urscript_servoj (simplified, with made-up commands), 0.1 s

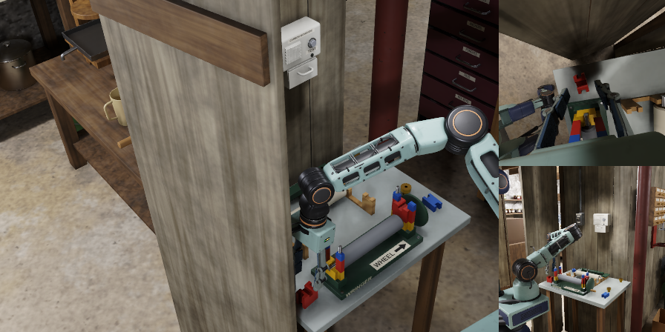R joints 11 62 78 97 -61 70 -24, 438 335 858, -2 12 -99, 98 22 0, 61. Torso joints 271. Base. Camera -433 871 2114, 69 -32 -65, -48 -87 -8
servoj([0.1944, 1.0894, 1.3599, 1.6933, -1.0568, 1.2176, -0.4187])
rq_move(142)
set_torso([0.271])
set_base([0.000, 0.000, 0.0000])

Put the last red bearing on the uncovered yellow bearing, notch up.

servoj([0.1985, 1.0971, 1.3580, 1.6991, -1.0630, 1.2073, -0.4332])
set_base([0.000, 0.000, -0.0001])
